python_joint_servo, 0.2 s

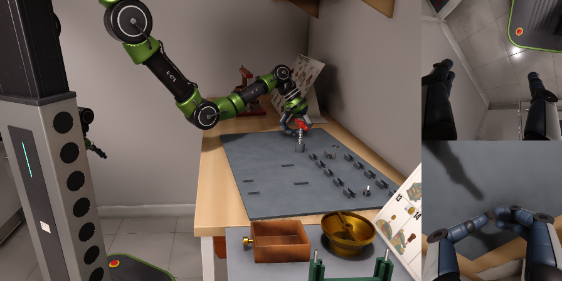R joints 33 30 82 -32 -87 -129, 546 -590 901, 0 0 -100, -2 100 0, 10, tips 0 -15 129, 12 12 130, -12 13 131. L joints 0 -43 129 0 -109 0, 191 220 746, 30 0 -95, -95 0 -30, 126, tips 0 75 145, 12 -74 147, -12 -74 147. Torso joints 601. Base. Camera -629 -921 1339, 80 49 -36, 51 -86 -4
right.servo_j([0.571, 0.515, 1.430, -0.562, -1.516, -2.259])
right.gripper.move(0.010)
right.move_thumb(0.000, -0.015, 0.129)
right.move_index(0.012, 0.012, 0.130)
right.move_middle(-0.012, 0.013, 0.131)
left.servo_j([-0.005, -0.748, 2.248, -0.001, -1.894, 0.003])
left.gripper.move(0.126)
left.move_thumb(0.000, 0.075, 0.145)
left.move_index(0.012, -0.074, 0.147)
left.move_middle(-0.012, -0.074, 0.147)
torso.move(0.601)
base.move(0.000, 0.000, 0.000)

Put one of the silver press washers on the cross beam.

right.servo_j([0.571, 0.522, 1.444, -0.562, -1.533, -2.271])
right.gripper.move(0.000)
right.move_thumb(0.000, -0.012, 0.127)
right.move_index(0.012, 0.011, 0.129)
right.move_middle(-0.012, 0.010, 0.130)
